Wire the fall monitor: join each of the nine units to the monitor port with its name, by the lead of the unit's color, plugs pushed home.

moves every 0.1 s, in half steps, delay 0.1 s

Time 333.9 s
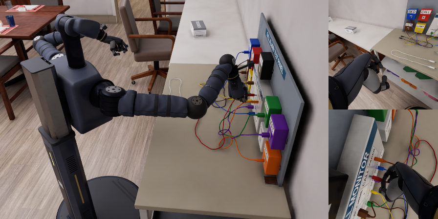C535 R594700563557566549490564424000t518539605i519554607m507543571r490540563l479539557e524670497 L432679651536587465430500428013t517473607i517433607m506457574r490460566l479461559e319659652

R515498496t503521485i505477484m500500497
R520500497t504524481i506474480m500500497r500500497l500500498
R522500497t505527478i507472476m500500497l500500498
R525500496t506529474i508470472m500500497r500501497l500500498
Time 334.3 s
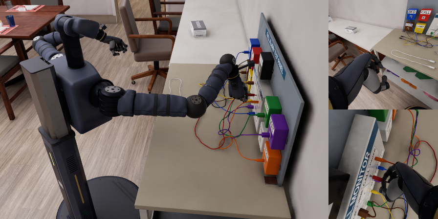C535 R594700563556567549490564424000t517540605i519554607m507543567r490540560l479539555e524670498 L432679651536587465430500428013t517473607i517433607m506457574r490460566l479461559e319659652

R529502494t506529475m500500497l500501498
R530502493i508469473m500501498r500501498
R529504492r500501498l500501499
R521502496 L504500498
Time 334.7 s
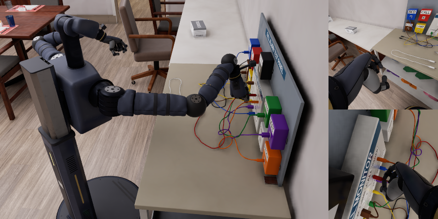C535 R597700563557566549490564424000t517543604i519557606m507544564r490541558l479540552e525670499 L432679651536587465430500428013t517473607i517433607m506457574r490460566l479461559e319659652

hold
Rm500501499r499501499l500501499
hold
hold
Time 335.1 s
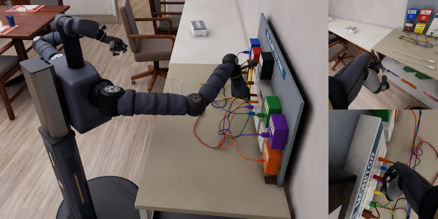C535 R597700563557567549490564424000t516543604i519557606m507545563r490542556l478541551e525669500 L432679651536586465430500428013t517473607i517433607m506457574r490460566l479461559e319659652

R510502497
R501500498t507525477i508469476
Rt505518485i506475483m500499503r500499502l500499501
R501500498t502501497i502492496m500498507r500498507l501498506
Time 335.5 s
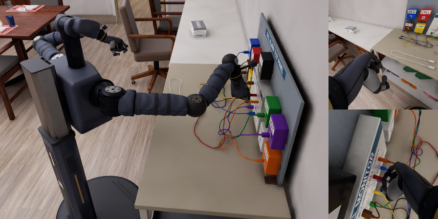C535 R597700563557566549490564424000t517543604i519557606m507545563r490543556l478542551e525669500 L432679651536587465430500428013t517473607i517433607m506457574r490460566l479461559e319659652

Rt501489503i499506501m499499507r500499506l501498505
R503498502t500487504i498509501m499499508r500499503
Rt500486504i498510501m500500506r500500502l500500502 L500500500
R500500503t500494500i499505501m500500503r500500502 L499500502
